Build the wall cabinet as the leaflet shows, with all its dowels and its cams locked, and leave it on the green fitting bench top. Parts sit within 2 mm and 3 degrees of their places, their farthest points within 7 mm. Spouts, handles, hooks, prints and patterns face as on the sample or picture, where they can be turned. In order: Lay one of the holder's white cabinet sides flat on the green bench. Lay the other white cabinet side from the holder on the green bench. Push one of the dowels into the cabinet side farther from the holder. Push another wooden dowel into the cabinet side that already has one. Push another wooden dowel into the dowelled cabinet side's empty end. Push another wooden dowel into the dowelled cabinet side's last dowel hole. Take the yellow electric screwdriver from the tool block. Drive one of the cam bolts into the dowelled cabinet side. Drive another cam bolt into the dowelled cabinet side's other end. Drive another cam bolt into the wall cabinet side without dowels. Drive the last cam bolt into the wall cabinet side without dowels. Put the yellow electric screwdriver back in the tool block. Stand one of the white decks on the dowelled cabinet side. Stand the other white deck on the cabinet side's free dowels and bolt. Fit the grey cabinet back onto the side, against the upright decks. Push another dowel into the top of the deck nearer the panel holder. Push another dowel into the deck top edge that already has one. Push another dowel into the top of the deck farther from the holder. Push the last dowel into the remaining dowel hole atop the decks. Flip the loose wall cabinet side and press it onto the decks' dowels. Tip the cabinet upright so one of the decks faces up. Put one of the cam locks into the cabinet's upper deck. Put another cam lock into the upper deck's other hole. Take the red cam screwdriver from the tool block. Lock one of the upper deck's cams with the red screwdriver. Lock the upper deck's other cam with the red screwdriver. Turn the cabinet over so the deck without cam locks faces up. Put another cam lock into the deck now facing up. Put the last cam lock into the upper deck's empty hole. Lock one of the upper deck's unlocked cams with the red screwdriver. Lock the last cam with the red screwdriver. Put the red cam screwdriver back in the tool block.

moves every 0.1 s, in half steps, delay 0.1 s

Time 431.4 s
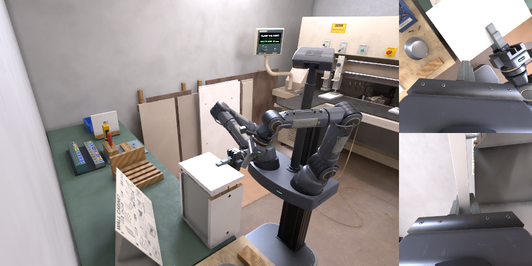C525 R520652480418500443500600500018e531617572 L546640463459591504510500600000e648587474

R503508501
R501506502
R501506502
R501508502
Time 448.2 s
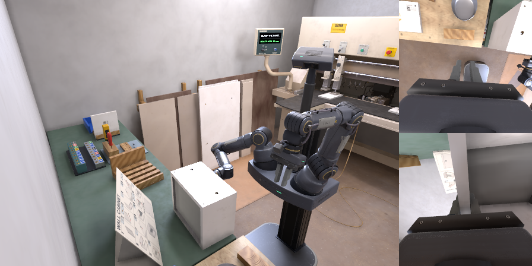C525 R491701514415500448552500415018e535709622 L574635427484598488442500582020e650587475

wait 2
R509496492500494500500
R506498494500496500500
R502498496500500500500
R499504498500502500526
hold
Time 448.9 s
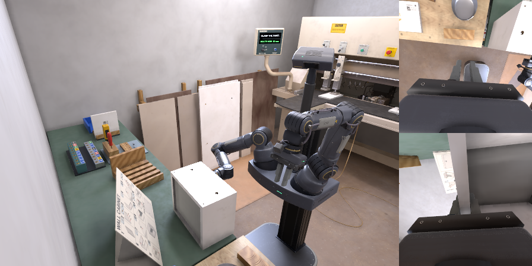C525 R491701514415500448552500415018e535710622 L574635427484598488442500582020e650586475

hold
R499504498
hold
hold
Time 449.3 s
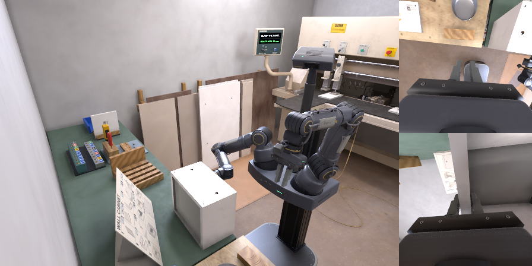C525 R491702514414500448552500414033e535710622 L574635427484598488442500582020e650587474

R508498502 L508498502
R524498511 L524504501501494497500
R540500522 L548510498502486496500
R559498534501500502500e511492529 L580518495502478496500
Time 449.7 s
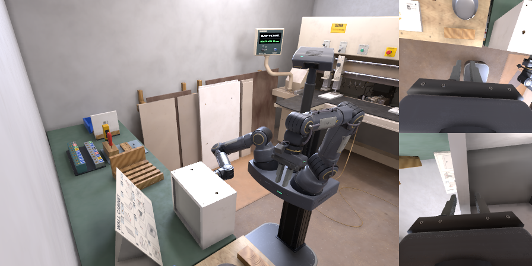C525 R493702515414500449551500414044e536710622 L576635427485598488441500581020e651586475

R571498543502500503480e505476535 L606526493504470495500
R558502537510496505500e501468535 L622530495507466496500
R535506525521492508500 L629532495508464495500
R516508518536486513500 L632532493507462493500
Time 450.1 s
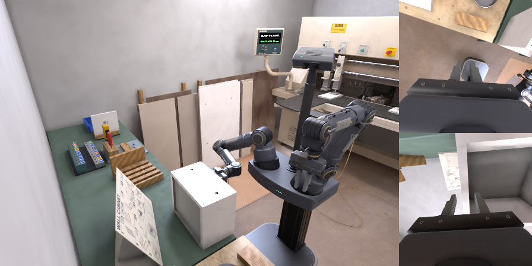C525 R505703522415500448552504415044e538707629 L596641425490599489426500567020e665586478

R506512513547482515500 L631532494507462493500
R501518516553480517500 L629532495508462495500
R500524523554478518500 L631532494510462496500
R500528531554478518500 L623530496510464496500
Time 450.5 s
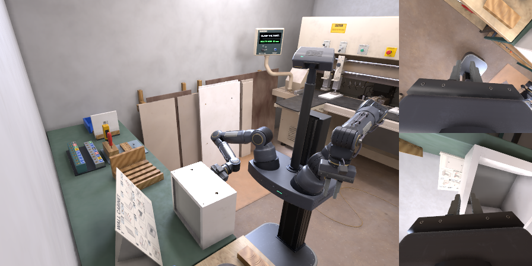C525 R507706526421510439560536428024e534689636 L624648424496600493410500543020e681588484

R497532537554476518500 L611528497510468496500
R496534543553476517500 L583520497505476497500e524506516
R494538551552474515500 L556512498503484498500e518506510
R492542559552474515500 L528506499
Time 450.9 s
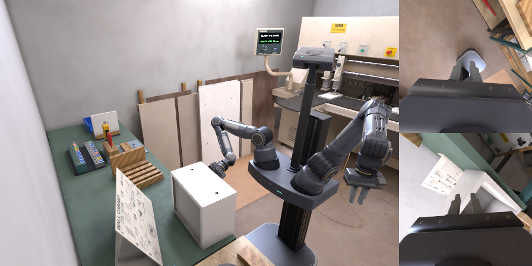C525 R506713533430526433563567460024e535665642 L647654423499600499402500521020e689589490

R490544567552472515500
R489544577552470515500
R490546586552470512500
R489544596551470510500
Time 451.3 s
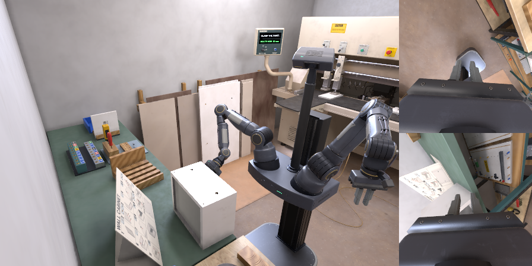C525 R504722548441545433558581503024e542644645 L650655422500600500402500518020e690590490

R487542605550468511500
R488540616550466509500
R489538622549466507500
R491534628548466505500
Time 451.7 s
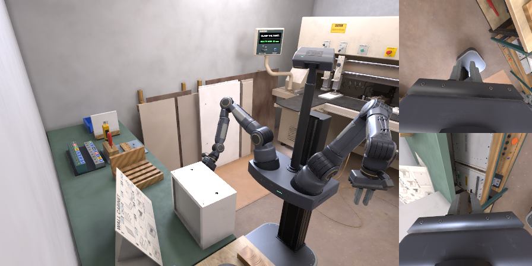C525 R502731570452564441546576545024e552633650 L650655422500600499402500518020e690590490

R489528634544466503500
R491518633540468501500
R493514636539468499500
R496508632537468498500
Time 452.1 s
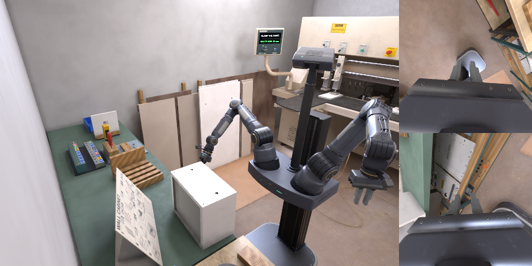C525 R499737599463581454528557577024e571643663 L650655423500600499402500518020e690590490

R498502629533468496500
R499496635532468494500e524506508
R500490632530468495500e518504506
R503482630529468494500e510494501
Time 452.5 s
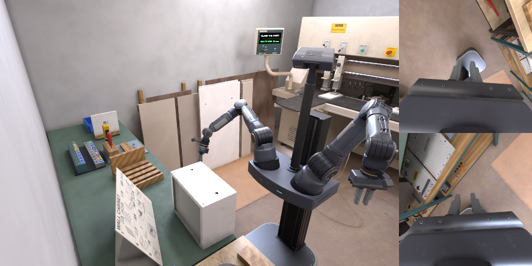C525 R498738628474591469508534594024e578646666 L650655423500600499402500518020e690590490

R506476631528466492500e504494500
R508468627525466491500 L502500499
R511462623524468492500
R517452621522466491500
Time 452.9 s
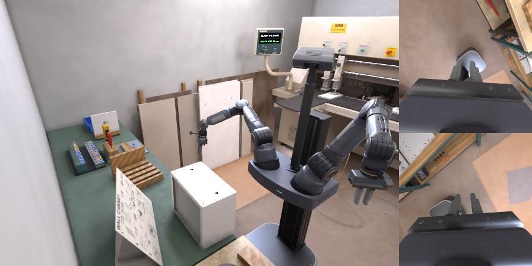C525 R500733656485597482485516598024e580645666 L650655423500600499402500518020e690590490

R523448616521464489500e500488496
R528442605518464491500
R530444590515466490500
R527452566512472493500
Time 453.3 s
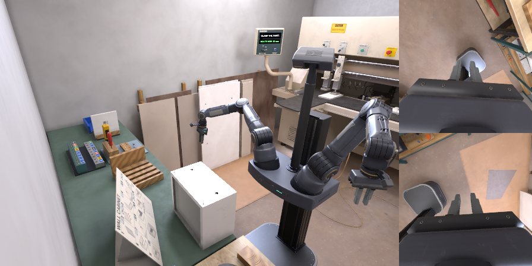C525 R504723681495600494461503592024e580642666 L650655423500600499402500518020e690590490

R520468539507482496500
R512482519503490498500
R503494505
R500498500502500499500
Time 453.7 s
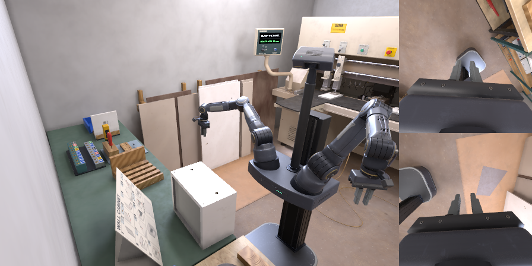C525 R509715692499600499448500585024e580639665 L651655423500600499402500518020e690590490

hold
R501500497
hold
hold
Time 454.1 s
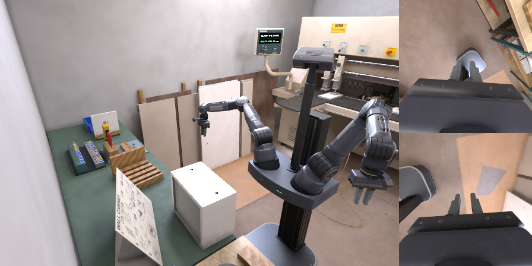C525 R509715692500600500448500585024e580639665 L650655423500600499402500518020e690590490

L502502496
hold
L501500497
hold
hold
